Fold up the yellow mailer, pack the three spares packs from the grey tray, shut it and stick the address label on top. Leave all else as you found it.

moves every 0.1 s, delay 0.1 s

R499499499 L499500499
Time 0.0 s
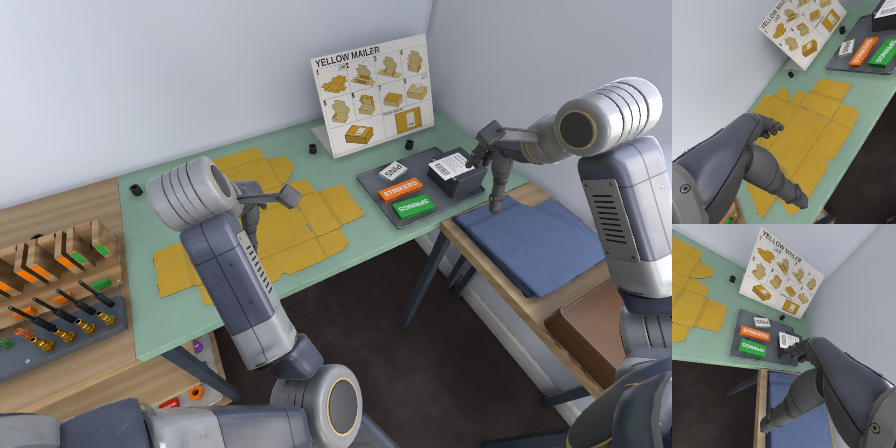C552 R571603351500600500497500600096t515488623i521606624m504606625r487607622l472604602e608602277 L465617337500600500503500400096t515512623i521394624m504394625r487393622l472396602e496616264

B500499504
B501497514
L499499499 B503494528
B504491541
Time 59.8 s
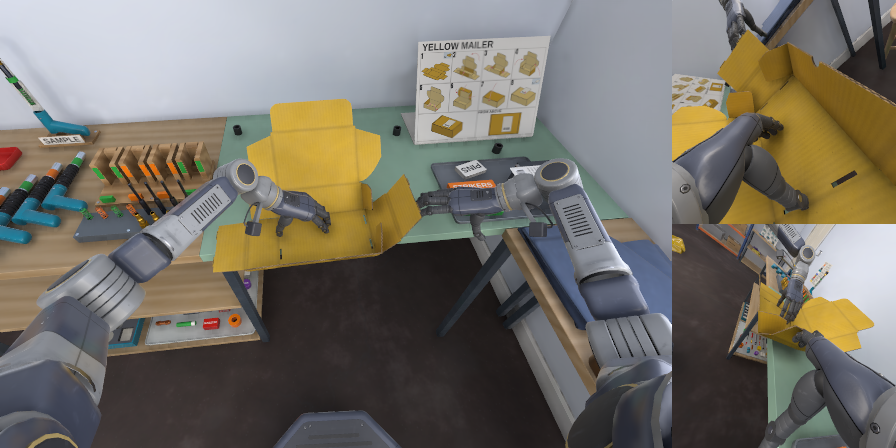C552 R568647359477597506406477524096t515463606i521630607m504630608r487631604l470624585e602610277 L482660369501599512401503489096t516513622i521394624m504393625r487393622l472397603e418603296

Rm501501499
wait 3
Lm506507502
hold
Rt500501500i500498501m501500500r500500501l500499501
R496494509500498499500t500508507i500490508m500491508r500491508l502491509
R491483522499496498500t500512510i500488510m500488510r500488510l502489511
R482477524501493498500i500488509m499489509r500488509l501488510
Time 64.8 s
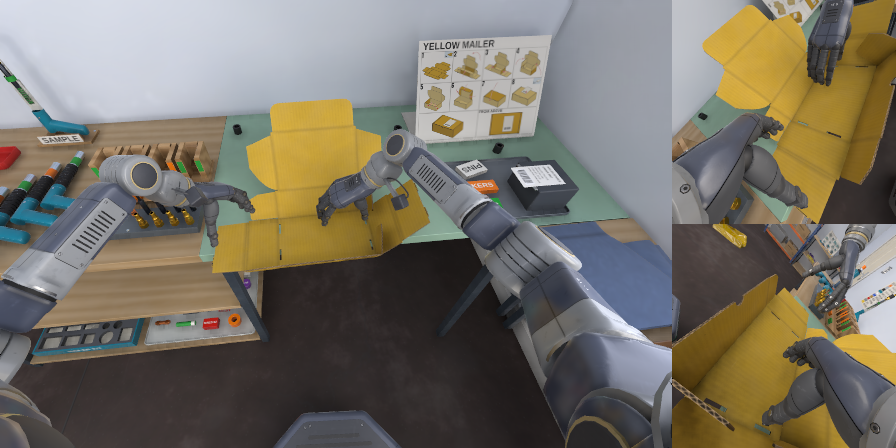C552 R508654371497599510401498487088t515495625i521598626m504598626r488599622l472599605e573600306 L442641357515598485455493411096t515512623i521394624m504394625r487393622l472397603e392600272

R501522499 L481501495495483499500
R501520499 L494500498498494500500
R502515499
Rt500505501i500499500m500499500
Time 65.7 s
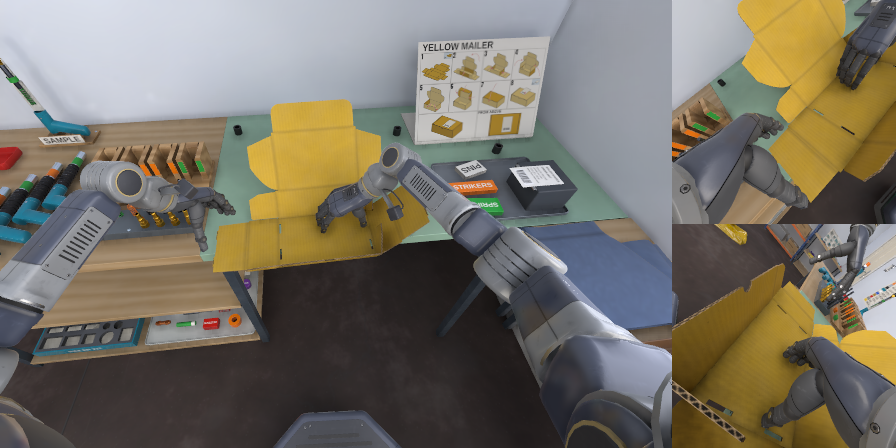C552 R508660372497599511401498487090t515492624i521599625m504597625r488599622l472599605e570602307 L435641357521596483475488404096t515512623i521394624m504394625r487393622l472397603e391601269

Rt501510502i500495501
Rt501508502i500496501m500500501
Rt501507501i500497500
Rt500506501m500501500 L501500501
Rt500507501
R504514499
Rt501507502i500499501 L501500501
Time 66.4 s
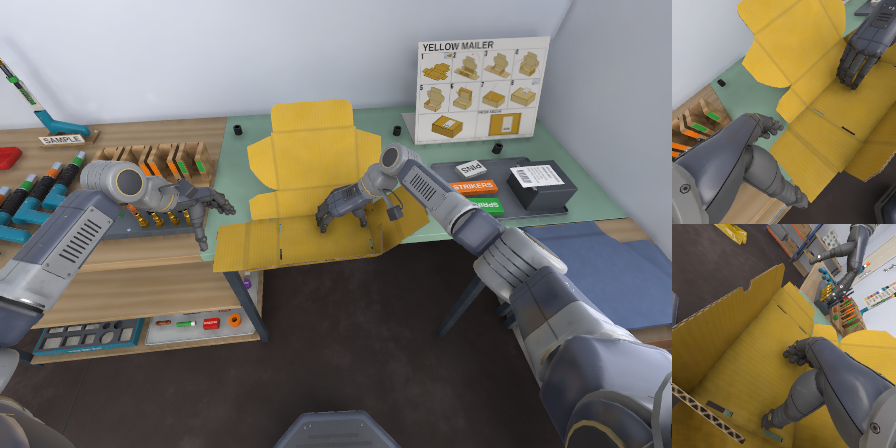C552 R508660372497599511401498487091t515492624i521598625m504596625r488599622l472599605e570602307 L436641357521596483475488404096t515512623i521394624m504394625r487393622l472397603e391601269

Rt500506501
hold
Rt500505501m500501500
Rt500504501
Ri500499500
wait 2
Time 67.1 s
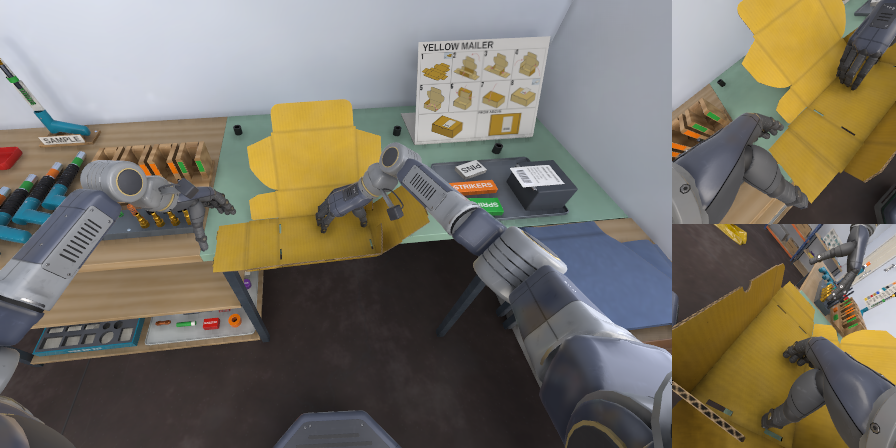C552 R508660372497599511401498487091t515492624i521599625m504597625r488599622l472599605e570602307 L436641357521596483475488404096t515512623i521394624m504394625r487393622l472397603e391601269

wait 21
Lt500502499i500497499m500499499
Lt500509496i500489495m500493496r500496498l500498499
Lt500517491i500483489m500489493r500489493l500494496
Lt502520486i500483488m500481487r500485490l498485488
Lt498514489i500487488m500487490r500485489l498483485
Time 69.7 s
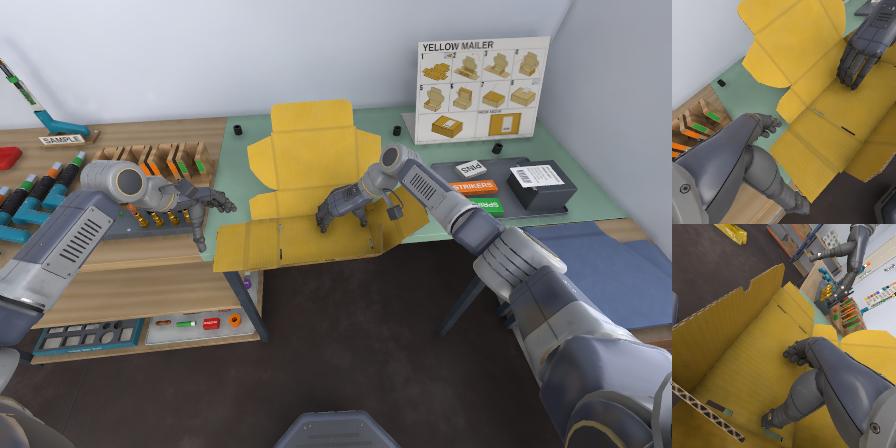C552 R508660372497599511401498487091t515492624i521599625m504597625r488599622l472599605e570602307 L436641357521596483475488404096t515521619i521384619m504387621r487389619l472395602e391601269

Lt499508492i500492493m500490492
Li500496496m500494495r500492493
Lr500494495
L501502502l499496496
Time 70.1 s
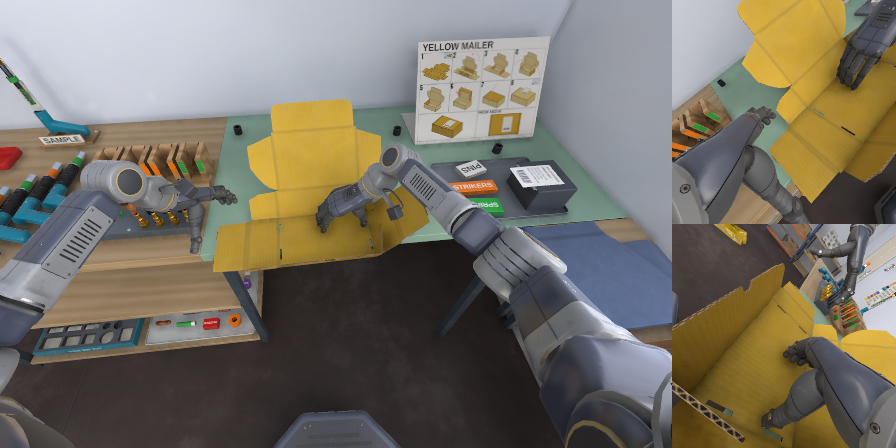C552 R508660372497599511401498487091t515492624i521599625m504597625r488599622l472599605e570602307 L436641357521596483475488404096t515536607i521371608m504372610r487373608l471380590e391601269

L501516515
L500533532l499496496
L501537537l499497496
L502530534e518499528
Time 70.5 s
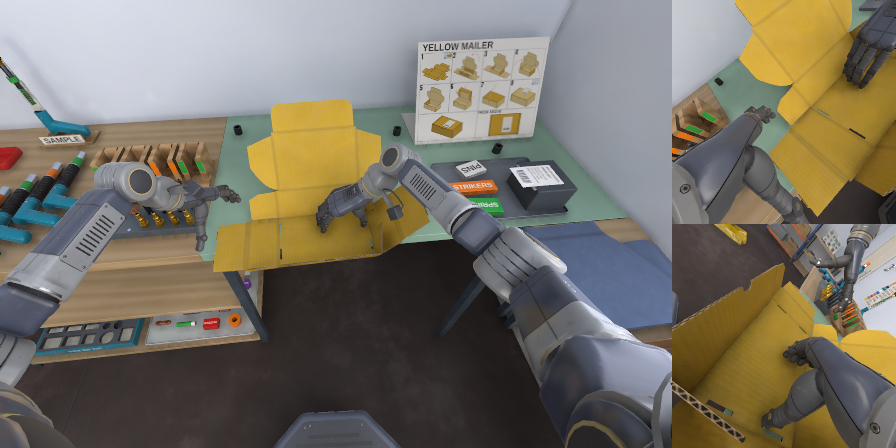C552 R508660372497599511401498487091t515492624i521599625m504597625r488599622l472599605e570602307 L435648364521596482475488404096t515536607i521370607m504370608r487369604l470377586e394602275

L507522527e516497524
L513515520
L520509513501500500500
L524505505
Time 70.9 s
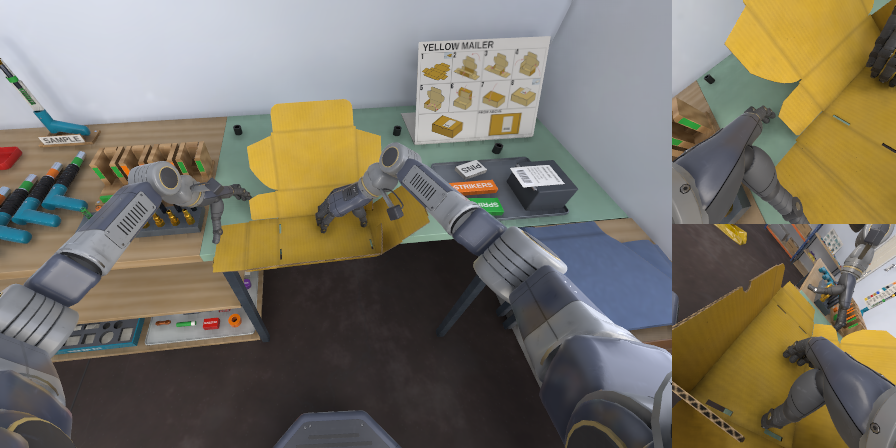C552 R508660372497599511401498487091t515492624i521599625m504597625r488599622l472599605e570602307 L439659376521596482475487404096t515536607i521370607m504370608r487369604l469375583e402601285

L514497489500499500500
L498488473498498499500
L498481465496496498500e479501474
L511478465495496497500
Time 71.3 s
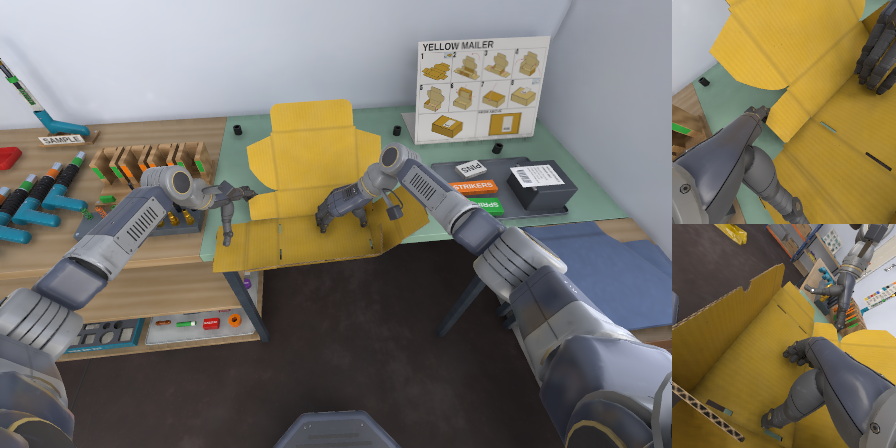C552 R507660372497599511401498487091t515492624i521599625m504598625r488599622l472599605e570602306 L443657371522596482476487404096t515536607i521370607m504370608r487369604l469375583e401603282

L525480472494496496500
L535483481494495496500
L539487490494494497500i501501501
L540492497494492497500e509496517
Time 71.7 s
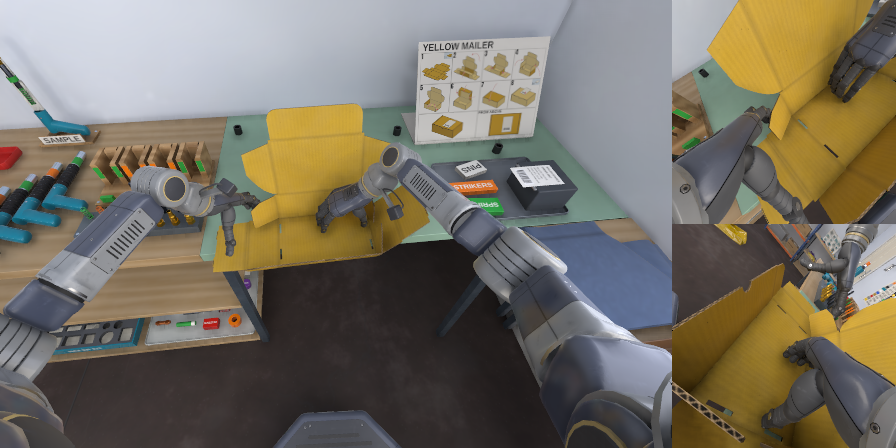C552 R508660372497599511401498487091t515492624i521599625m504598625r488599622l472599605e570602307 L453648359528593477483481403096t515536607i520370606m504370608r487369604l469375583e397604277

L539497504495491498500
L538502509496490498500i503501501
L533507514496490498500
L526510516496491499500i503500500
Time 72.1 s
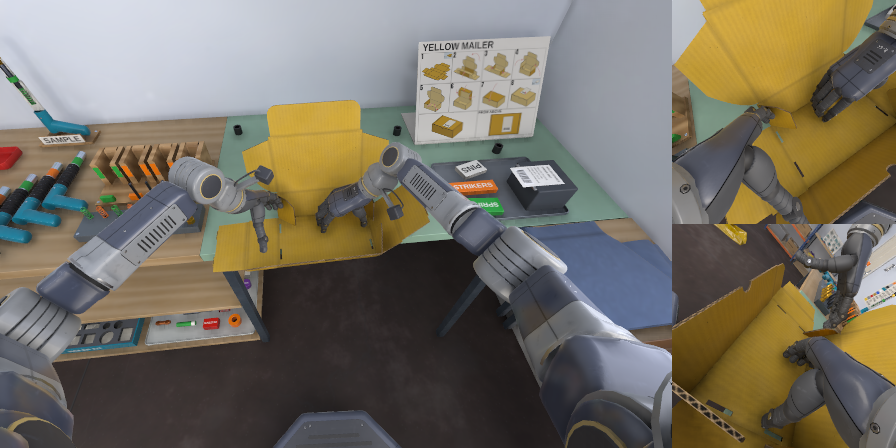C552 R508660372497599511401498487091t515492624i521599625m504598625r488599622l472599605e570602307 L469646359535590474496474404096t515536607i520371607m504370608r487369604l469375583e403603285

L518510515497493499500
L511508512499495499500
L502503503500499500500i501499499
L493495493501503501500i500499499
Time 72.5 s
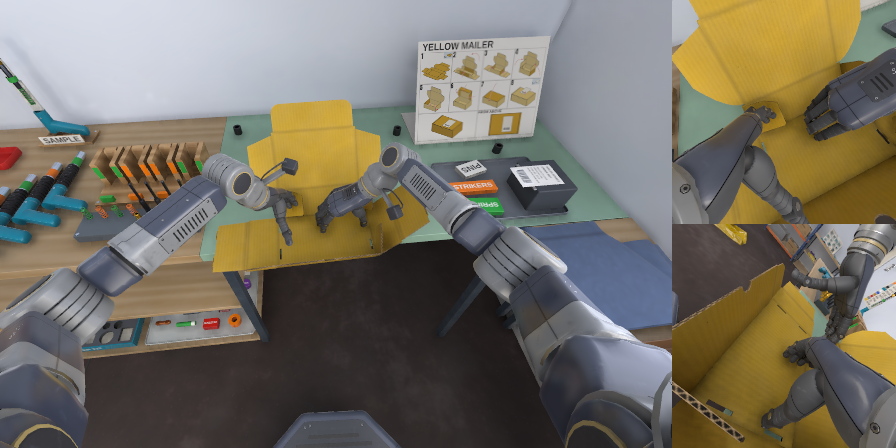C552 R508660372497599511401498487091t515492624i521599625m504598625r488599622l472599605e570602307 L478650365539588474506470405096t515536607i522371608m504370608r487369604l469375583e410603291

L482488486503508501500e481496487
L473484483504511501500i499499499
L467481486504512501500i499499499
L466480490503511502500i499500500
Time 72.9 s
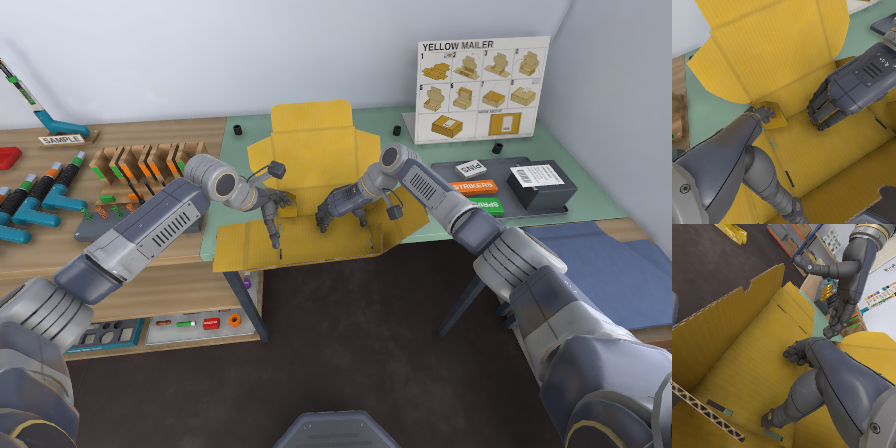C552 R508660372497599511401498487091t515492624i521599625m504598625r488599622l472599605e570602307 L471645360536590475497474404096t515536607i522370607m504370608r487369604l469375583e403602286

L473477495502508502500
L483474499502505501500
L492481500501503500500e493489500
L497493501
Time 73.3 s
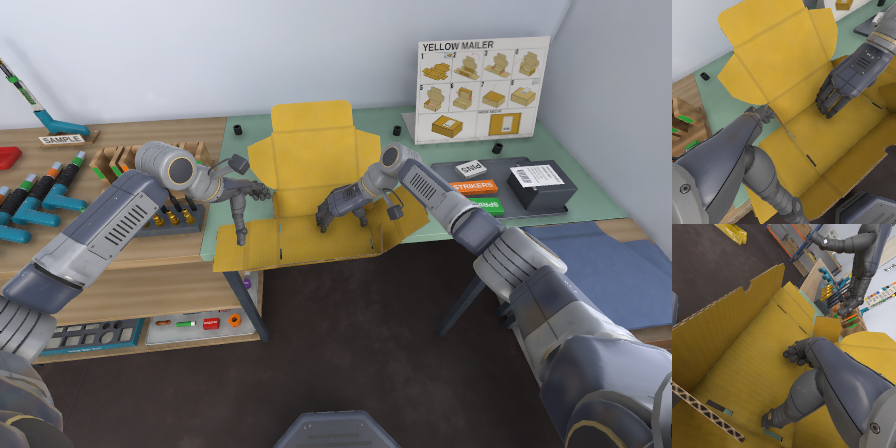C552 R508660372497599511401498487091t515492624i521599625m504598625r488599622l472599605e570602307 L459635357531592475486478403096t515536607i521370607m504370608r487369604l469375583e397599281

L500500501
hold
hold
hold
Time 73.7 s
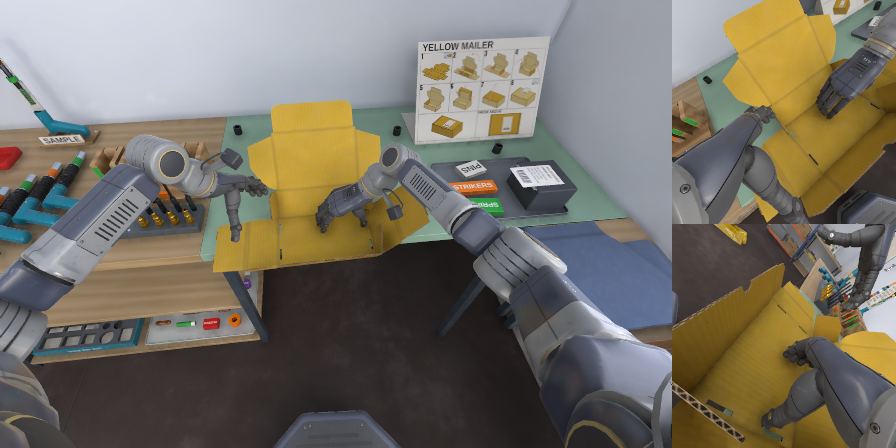C552 R508660372497599511401498487091t515492624i521599625m504598625r488599622l472599605e570602307 L458633357530592475485478404096t515536607i521370607m504370608r487369604l469375583e395597281

hold
L501501501
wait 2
L501502480500499500500
L501504458501497499500
L502507446502496499500e489521454
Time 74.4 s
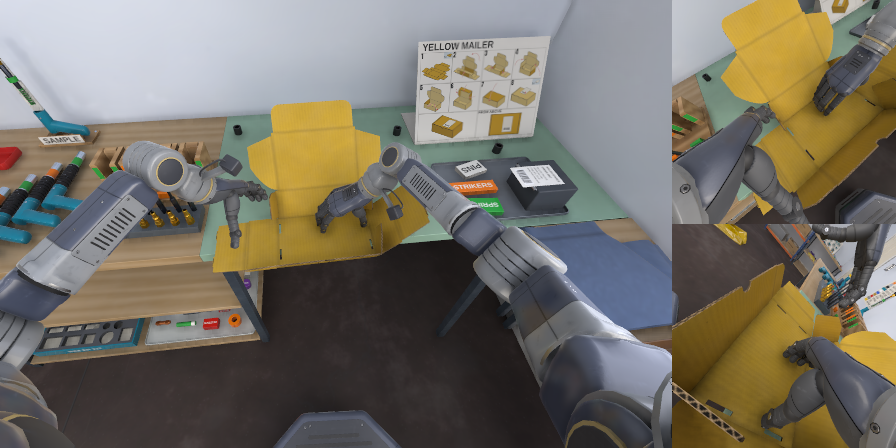C552 R508660372497599511401498487091t515492624i521599625m504598625r488599622l472599605e570602306 L458634351531592475486479403096t515536607i521370607m504370608r487369604l469375583e394599278

L504509442501496499500e492520449
L505511440500496499500e497521445
L505511440500496499500e502520441
L505511440500495499500e506516436
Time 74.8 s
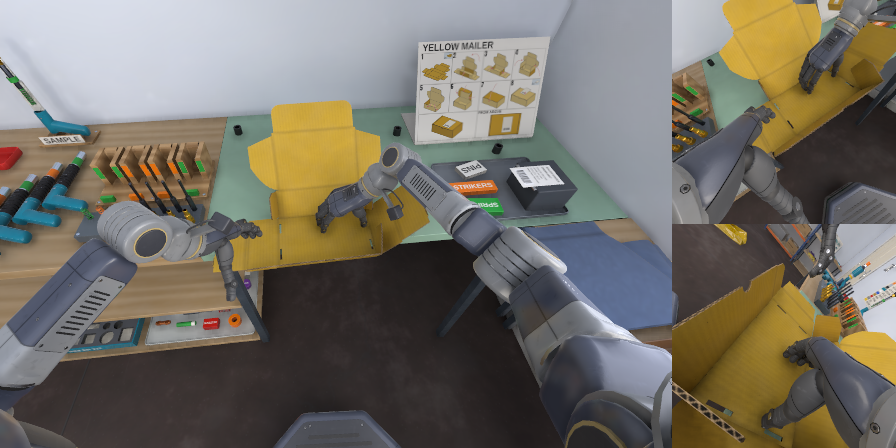C552 R508660372497599511401498487091t515492624i521599625m504598625r488599622l472599605e570602307 L459638325534592480492481402096t515536607i521370607m504370608r487369604l469375583e391609256

L505512443501496499500e508508433
L504515455500497499500e504496444
L503519470500498499500e494483463
L501525490499499500500e485478489
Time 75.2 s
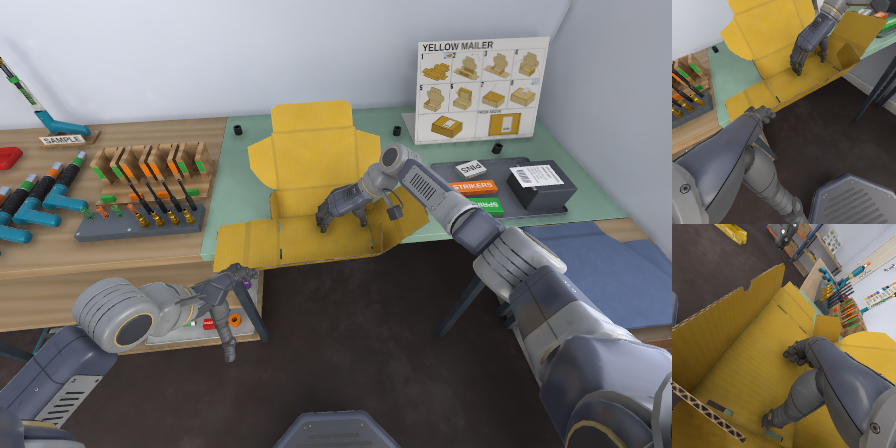C551 R508660373497599511401498487091t514492624i521599625m504598625r488599622l472599605e570602307 L461643304537591484498484401096t515536607i521370607m504370608r487369604l469375583e394612228

L499529506e483482511
R503514499 L498531514e488489518
L496528517e495498516
L487510527499502500500
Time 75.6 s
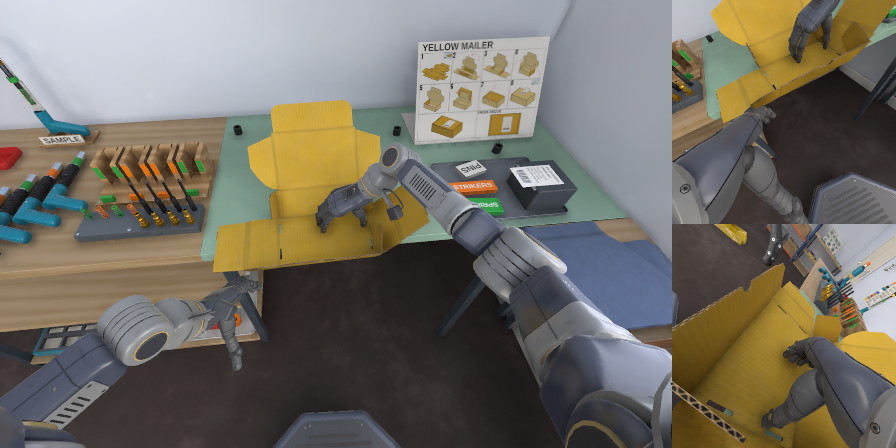C552 R508660372497599511401498487091t514492624i521599625m504598625r488599622l472599605e570602307 L460656305537591483498483402096t515536607i521370607m504370608r487369604l469375583e388605229

L479491537499503500500
L486483541498505500500e493492538
L498483539497507500500
L510484533497508500500
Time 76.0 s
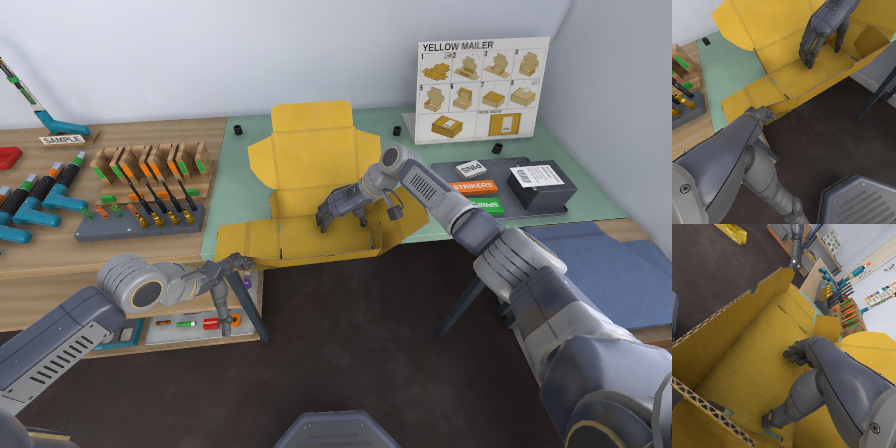C552 R508660372497599511401498487091t514492624i521599625m504598625r488599622l472599605e570602307 L454653321536591478492480402096t515536607i521371607m504370608r487369604l469375583e385602242

L519487528498507501500
L526492520499506501500i501498499
L529496513499505500500
L530500504
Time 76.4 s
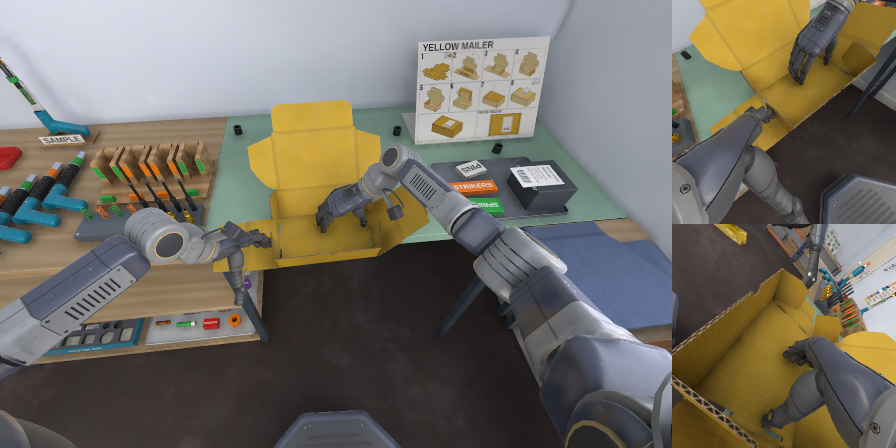C552 R508660372497599511401498487091t514492624i521599625m504598625r488599622l472599605e570602307 L463648331533590471482476405096t515536607i520371607m504370608r487369604l469375583e386599261

L530504496500502500500e509504516
L526508490e507504510
L522510487500502500500i502500500e506508503
L515510487e505509498
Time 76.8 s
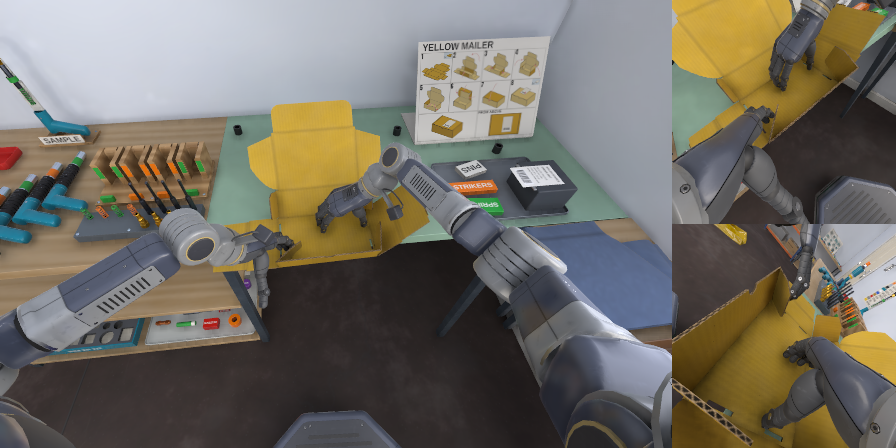C552 R508660372497599511401498487091t514492624i521599625m504598625r488599622l472599605e570602307 L474650328532590470480476405096t515536607i521369606m504370608r487369604l469375583e390601269

L509507489e502506496
L501501499
L493494510500500500500i501501501
L483488516500499500500i500501501
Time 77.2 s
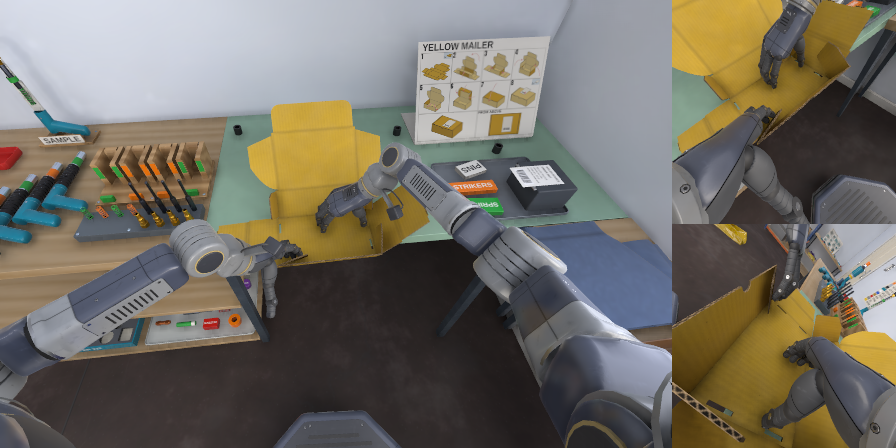C552 R508660372497599511401498487091t514492624i521599625m504598625r488599622l472599605e570602307 L477651326532590470479476405096t515536607i522369606m504370608r487369604l469375583e392603269

L475484516500498500500i500502501
L471480510i499501501
L472477504500499500500i499500500e486484489
L479473500500498500500e488483492
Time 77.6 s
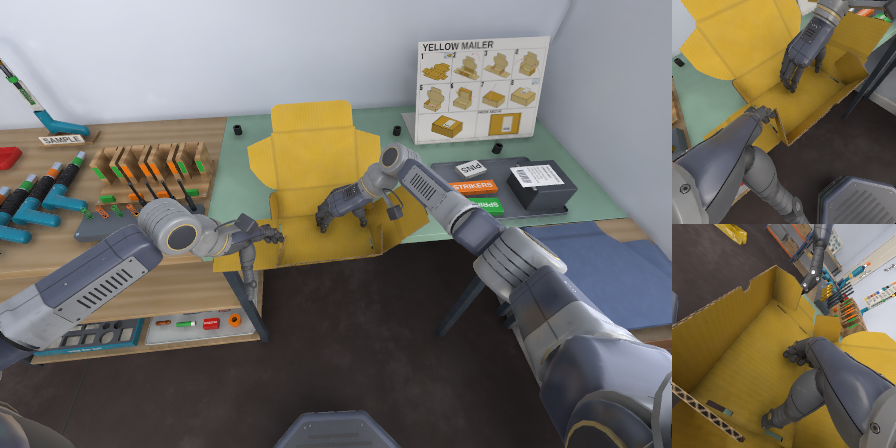C552 R508660372497599511401498487091t515492624i521599625m504598625r488599622l472599605e570602307 L466643331533590471481476405096t515536607i522370607m504370608r487369604l469375583e388599267

L487472498
L495482498
hold
L501500501
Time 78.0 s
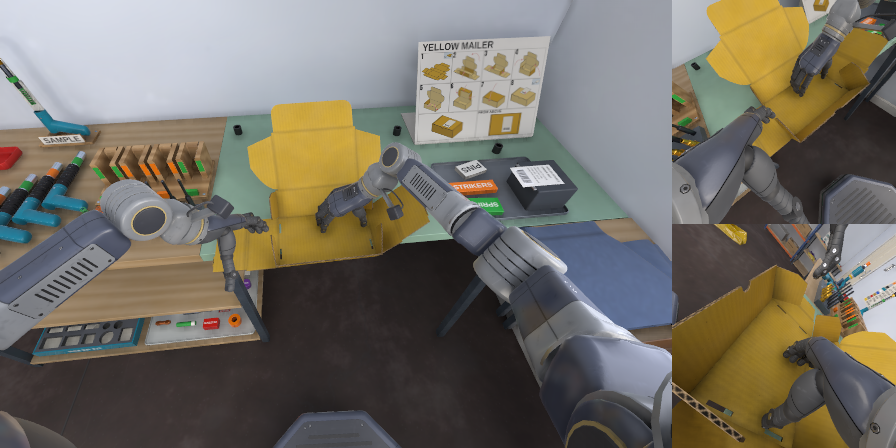C552 R508660372497599511401498487091t514492624i521599625m504598625r488599622l472599605e570602307 L461634330533590472482477404096t515536607i521370607m504370608r487369604l469375583e384593264

hold
hold
hold
L477492496509511501500
L455485492519522501500
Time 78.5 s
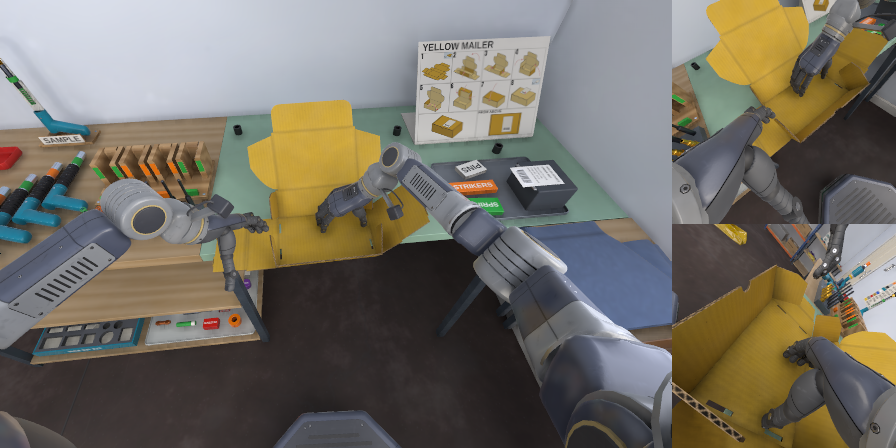C552 R508660372497599511401498487091t514492624i521599625m504598625r488599622l472599605e570602307 L461634330533590472482476404096t515536607i521370607m504370608r487369604l469375583e384593264

L448488491521525501500
L452497492520524502500e500509452
L460511494517520502500e506513462
L467522495514517501500
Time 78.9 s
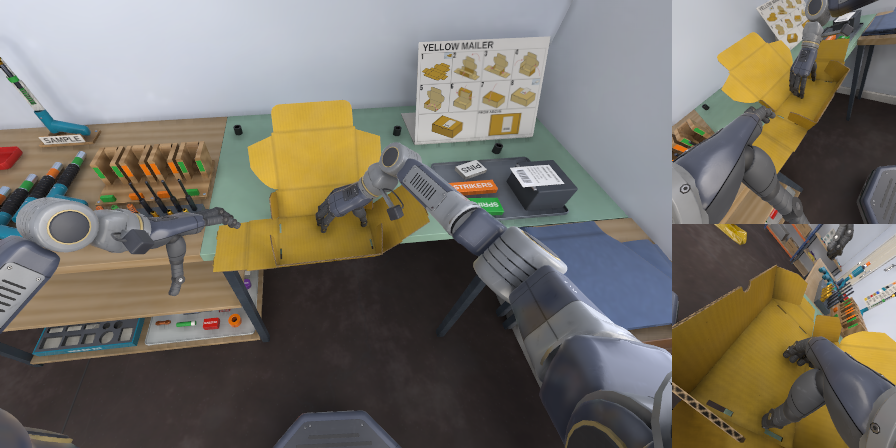C551 R508660372497599511401498487091t514492624i521599625m504598625r488599622l472599605e570602307 L440630328525596489451503413096t515536607i521370607m504370608r487369604l469375583e381595243

L472532495511515501500
L474538496511514502500
L474540496511513502500
L474541496510513501500e512516495
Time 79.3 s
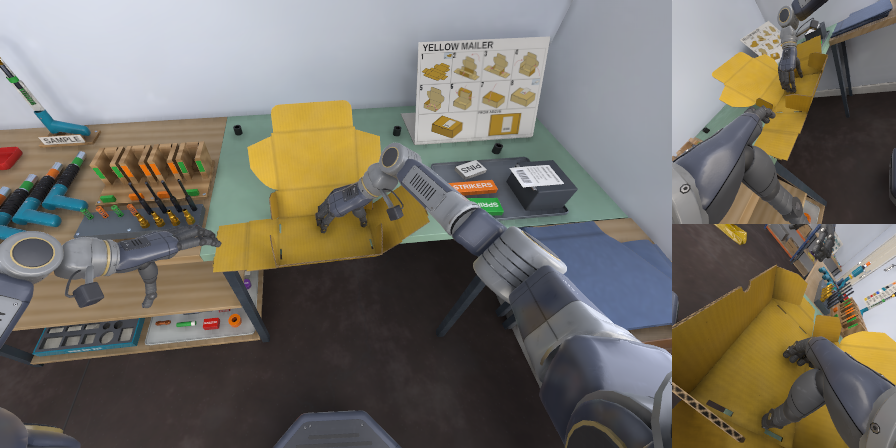C552 R508660372497599511401498487091t514492624i521599625m504598625r488599622l472599605e570602307 L426643326523597503432518429096t515536607i521370607m504370608r487369604l469375583e387605232

L475541496510513501500e510513501
L476540496510512502500e509512505
L486537498506508502500e508511506
L498533500502503501500e508510506
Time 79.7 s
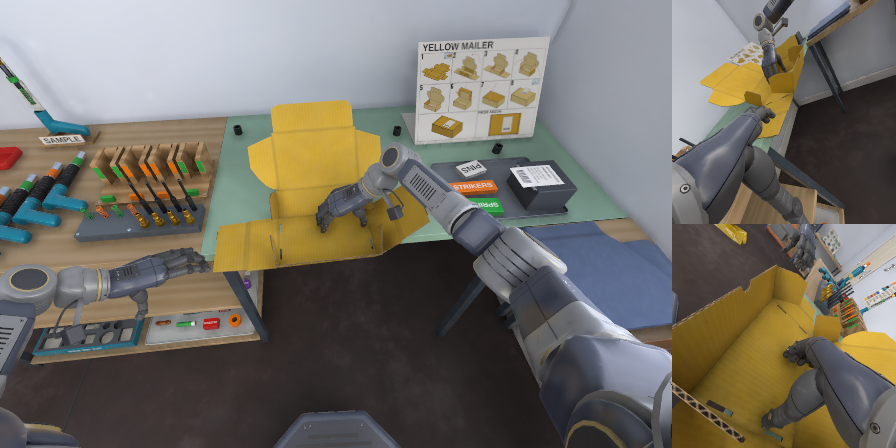C552 R508660372497599511401498487091t514492624i521599625m504598625r488599622l472599605e570602307 L415661324524596514420528446096t515536607i521370607m504370608r487369604l469375583e393612232

L503532501e508510506
L503531501e508509506
L505527502e507508506
L507521503
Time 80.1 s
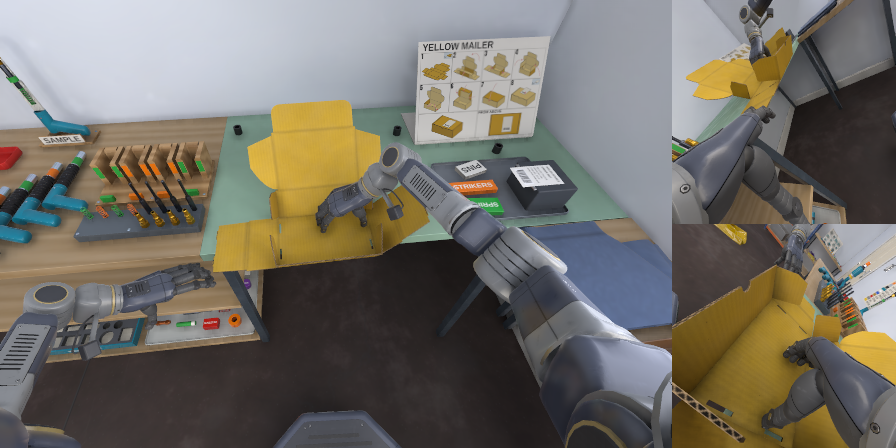C552 R508660372497599511401498487091t514492624i521599625m504598625r488599622l472599605e570602307 L414675324524596515419528449096t515536607i521370607m504370608r487369604l469375583e396616235

L510513505
L512505507
L508494505
L503486503
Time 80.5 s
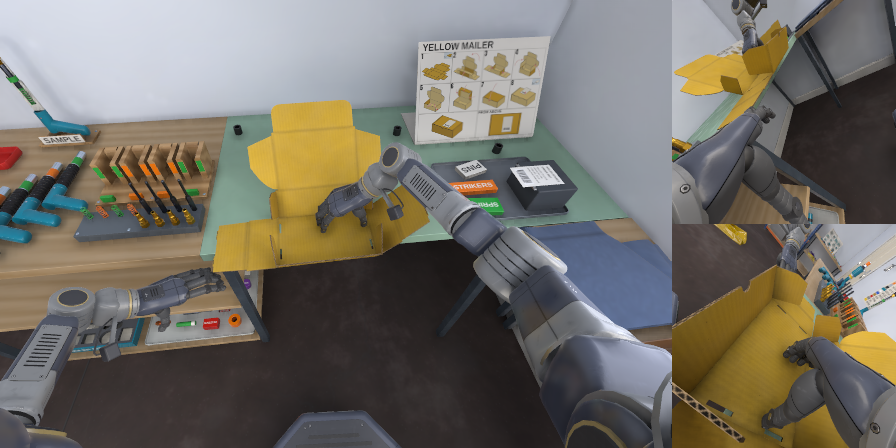C552 R508660372497599511401498487091t514492624i521599625m504598625r488599622l472599605e570602307 L418681326524596515419528449096t515536607i521370607m504370608r487369604l469375583e399618237

L501482502
L502482503
L503482504e494493498
L504482504e493492499
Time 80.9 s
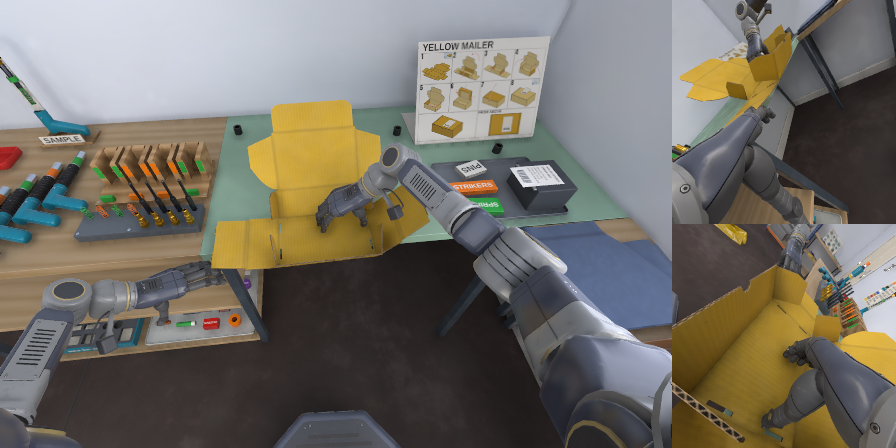C552 R508660372497599511401498487091t514492624i521599625m504598625r488599622l472599605e570602307 L419674327524596515419528449096t515536607i521370607m504370608r487369605l469375583e397617236

L505480506
L507478509499501501500
L508477511m499498499
L509478512499501501500
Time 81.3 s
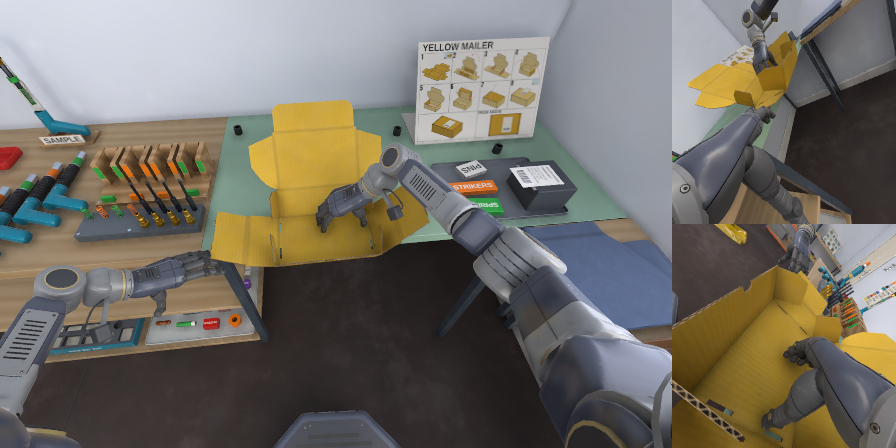C551 R508660373497599511401498488091t515492624i520599625m504598625r488599622l472599605e570602307 L421665329523596514418527450096t515536607i521370607m505371609r487369604l469375583e394614237

L510478512499501501500m498498499
L512479513499502501500e490489513
L513479513499502501500m497498498e490488515
L512480513499502501500e492489516
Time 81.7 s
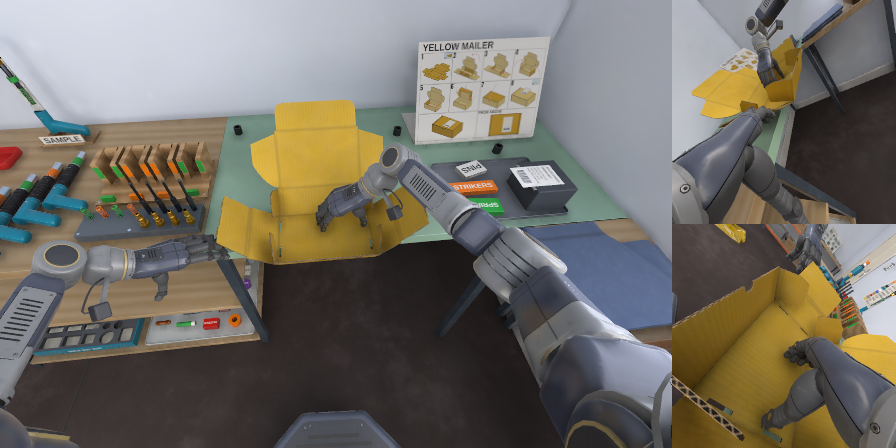C552 R508660373497599511401498488092t515491624i519599625m504598625r488599622l472599605e570602307 L425656334522597513416526451096t515536607i521370607m504370609r487369604l469375583e391610242

L507481518499502501500
L502484521499503502500
L501491514
L501497505m501498500
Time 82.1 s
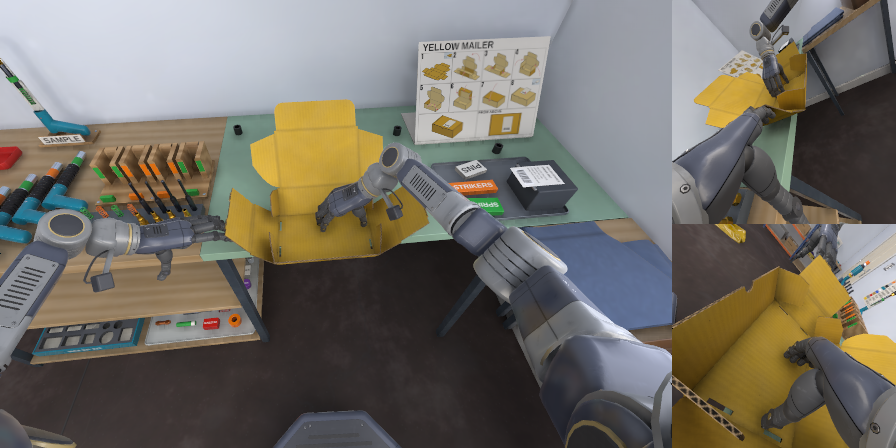C552 R508660373497599511401498488092t515492624i519599625m504598625r488599622l472599605e570602307 L428648341520597510414523454096t515536607i521370607m503370608r487369604l469375583e387604251

hold
Lm501499500
hold
Lm501500500
L501499503t500496503i500505504m501505504r500504504l501503504
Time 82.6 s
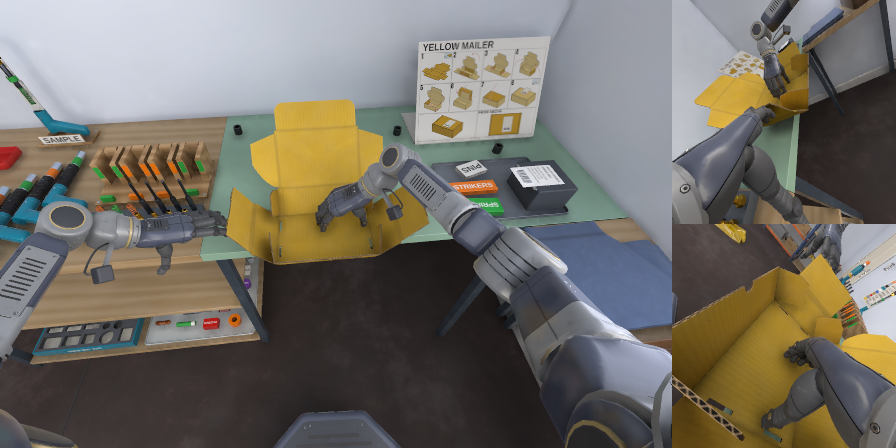C552 R508660372497599511401498488092t515492624i519599625m504598625r488599622l472599605e570602307 L428647342520597510414523455096t515536607i521370607m503369608r487369604l469375583e387604252

L501490518500504501500t500489509i500513510m501513510r500512510l503509510
L504480533500507502500t500488509i500512510m500513510r500512510
L516476532502509502500t500491507i500512509m500512509r500513509l502510509e501479541
L527478523505511503500t500494504i500512508m500512508r500513508l500511509e503484531
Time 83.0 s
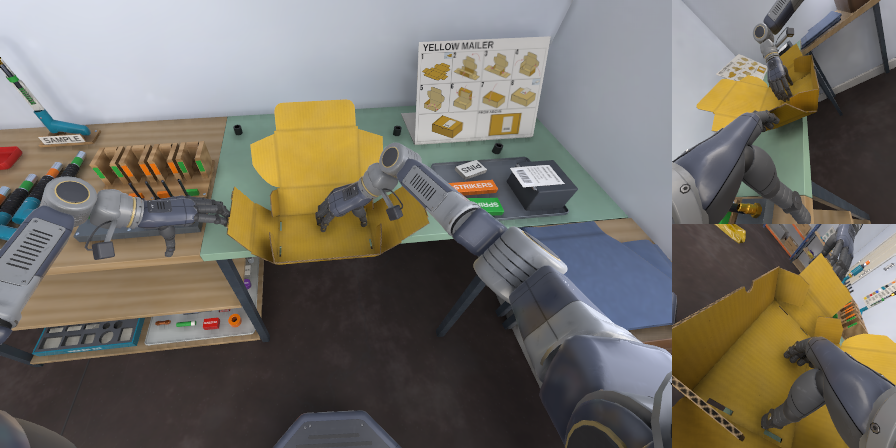C552 R508660372497599511401498488092t515491624i519599625m504598625r488599622l472599605e570602307 L429641351519598509411521461096t515526615i521382617m504383619r487381614l472383593e387600261

L533483520508513503500t500496502i500507504m500505503r500505503l500510507e507490527
L535487520510513503500t500496502i500506503m500504502r500505503l500505504e510494527
L536492519511510502500t500495503l500502502e511500521
L536497516511507500500t500495503i500501500e511505514
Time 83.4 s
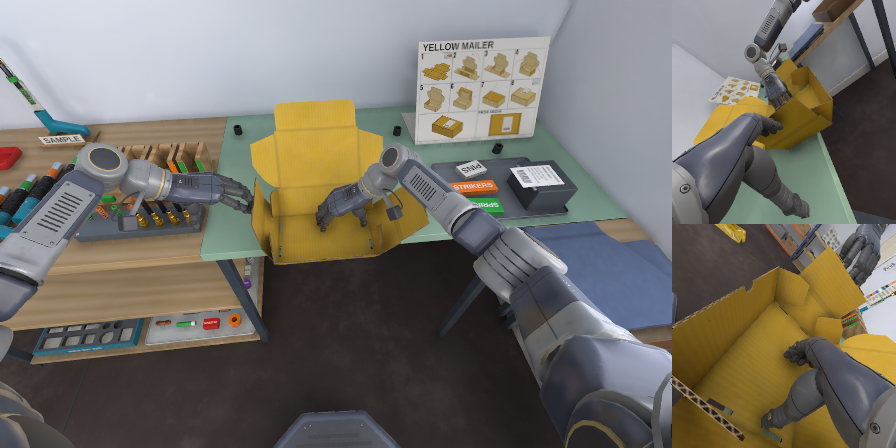C552 R508660372497599511401498488092t515492624i519599625m504598625r488599622l472599605e570602306 L443634360518597518404521481096t515520619i521394624m504392624r487390620l472393601e390595275

L534501514510505499500t500495501i500504501m500503501
L530503512509503499500t500484503i500508502m500506501
L520502507506502499500t500498501i500495498m500498500
L507499501501500499500t500502501
